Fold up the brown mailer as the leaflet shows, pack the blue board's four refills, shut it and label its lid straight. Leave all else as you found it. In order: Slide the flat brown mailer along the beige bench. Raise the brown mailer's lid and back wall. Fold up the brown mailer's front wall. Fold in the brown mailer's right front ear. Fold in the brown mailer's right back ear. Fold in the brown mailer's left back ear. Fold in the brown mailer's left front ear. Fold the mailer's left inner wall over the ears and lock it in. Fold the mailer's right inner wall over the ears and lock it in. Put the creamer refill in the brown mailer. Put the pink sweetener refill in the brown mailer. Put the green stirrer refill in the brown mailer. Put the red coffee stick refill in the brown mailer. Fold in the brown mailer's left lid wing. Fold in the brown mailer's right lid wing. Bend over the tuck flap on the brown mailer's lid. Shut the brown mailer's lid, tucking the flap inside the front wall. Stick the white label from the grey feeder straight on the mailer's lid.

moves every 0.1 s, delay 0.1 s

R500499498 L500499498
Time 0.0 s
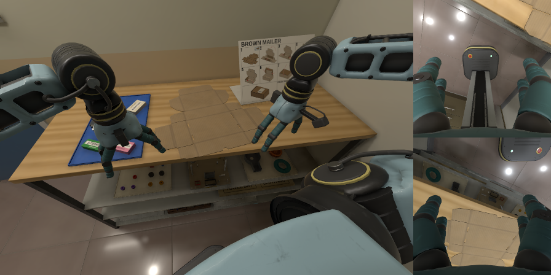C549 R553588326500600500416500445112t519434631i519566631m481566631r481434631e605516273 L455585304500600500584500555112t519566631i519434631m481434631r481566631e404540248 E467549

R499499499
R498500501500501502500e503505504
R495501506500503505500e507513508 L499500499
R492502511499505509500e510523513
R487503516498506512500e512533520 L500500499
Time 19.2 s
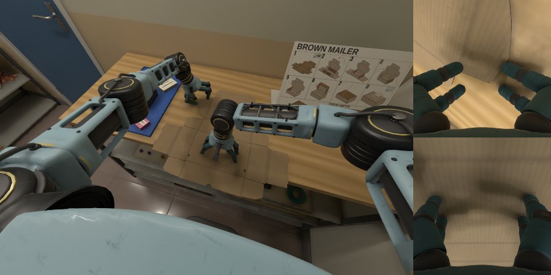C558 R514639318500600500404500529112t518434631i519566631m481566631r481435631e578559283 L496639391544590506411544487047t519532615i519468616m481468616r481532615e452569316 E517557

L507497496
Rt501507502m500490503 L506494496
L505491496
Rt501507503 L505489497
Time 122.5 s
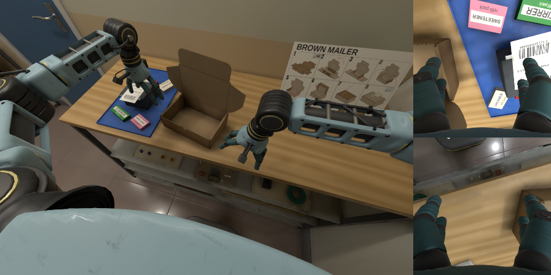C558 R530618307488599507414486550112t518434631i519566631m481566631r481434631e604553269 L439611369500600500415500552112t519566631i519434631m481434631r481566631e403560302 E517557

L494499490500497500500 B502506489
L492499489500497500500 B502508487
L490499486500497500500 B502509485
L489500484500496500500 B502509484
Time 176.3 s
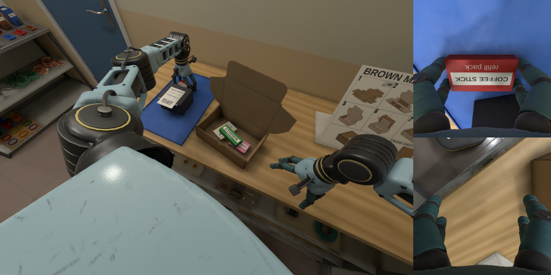C558 R565618282493599512451487586112t518434631i519566631m481566631r481434631e611553212 L473637413500600500576500435093t519553631i519444631m481445631r481555632e452566340 E547557

Lt500498500i500501500m500502500r500500499
Lt500494501i500508501m500508501r500495501
Lt500490501i500514502m500514502r500489502
Lt500489501i500515502m500516502r500485502
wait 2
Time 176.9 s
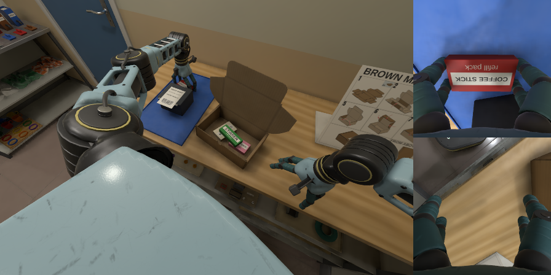C558 R565618282493599512451487586112t518434631i519566631m481566631r481434631e611553212 L473637413500600500576500435089t518551631i519446632m481446632r481552632e452566340 E547557

L500491498r500487501
L500481498
L500465498
L500452497
L501448492500495500500
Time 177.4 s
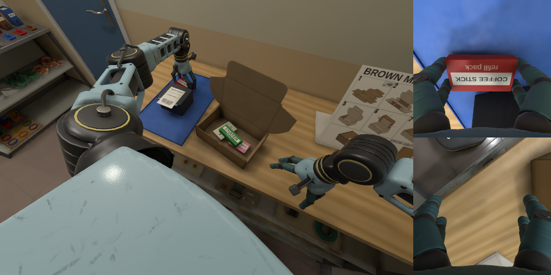C558 R565618282493599512451487586112t518434631i519566631m481566631r481434631e610553212 L473632413499600500576500435089t518551631i519446632m481446632r481552632e450564340 E547557

L503452486500489500500
L507466475500479500500
L510479464500471499500
L512490455500463499500
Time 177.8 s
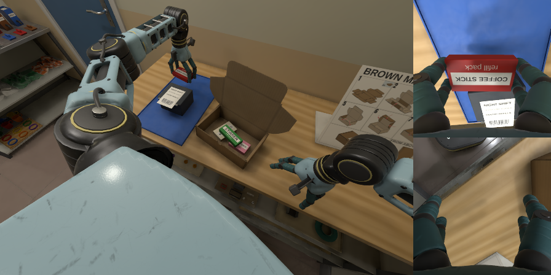C558 R565618282493599512451487586112t518434631i519566631m481566631r481434631e611553212 L474615409499600500583501444089t518551631i519446632m481446632r481552632e442558339 E547557

L513496450499459499500
L514499448499457500500
L515499448498456500500
L515500448499456499500
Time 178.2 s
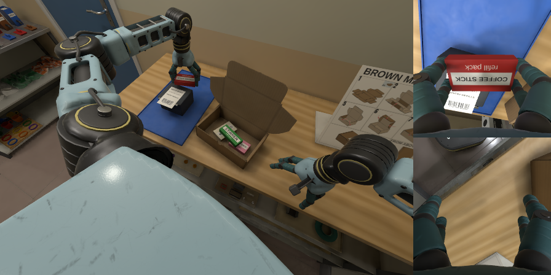C558 R566618282493599512451487586112t518434631i519566631m481566631r481434631e611553212 L479613393500600501599500489089t518551631i519446632m481446632r481552632e429555334 E547557

L515500448499456499500
L515500448499456499500
L515499448499456499500
L516499449499457500500
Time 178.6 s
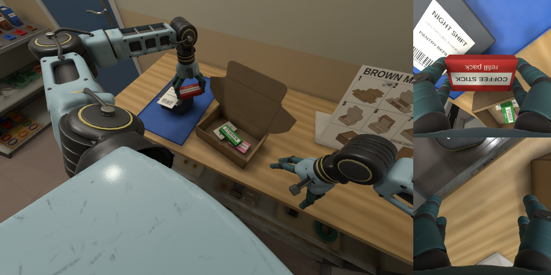C558 R565618282493599512451487586112t518434631i519566631m481566631r481434631e611553212 L484613375500600501591500542089t518551631i519446632m481446632r481552632e422551329 E547557

L518500450498457500500
L523500454498456499500
L529500460499456499500
L537500466499456500500
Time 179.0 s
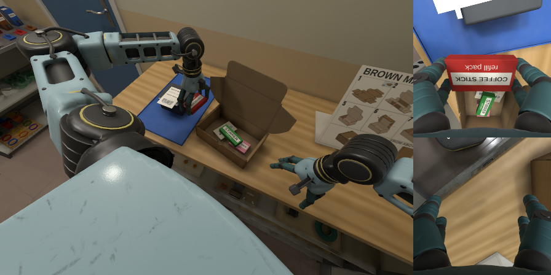C558 R566618282493599512451487586112t518434631i519566631m481566631r481434631e611553212 L490613358500600501557500582089t518551631i519446632m481446632r481552632e421549328 E547557

L542500470499457500500
L545499472499457500500e535519521
L545499473500457499500
L545499474500457499500
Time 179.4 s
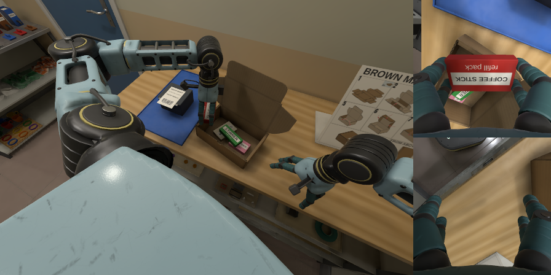C558 R566618282493599512451487586112t518434631i519566631m481566631r481434631e610553212 L504613347499600500506500600089t518551631i519446632m481446632r481552632e429556334 E547557

L544500474500458499500
L539504477500462500500
L533509481500469500500
L521512487500479500500
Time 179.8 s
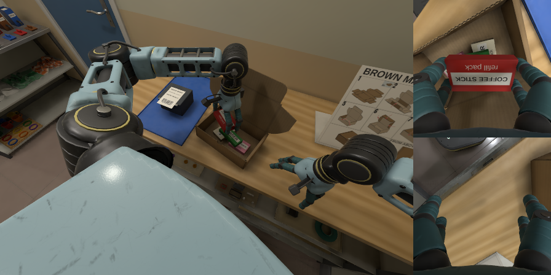C558 R565618282493599512451487586112t518434631i519566631m481566631r481434631e610553212 L520614339500600500456500590089t518551631i519446632m481446632r481552632e444562339 E547557

L511512492500489499500
L503508496500495499500
hold
hold
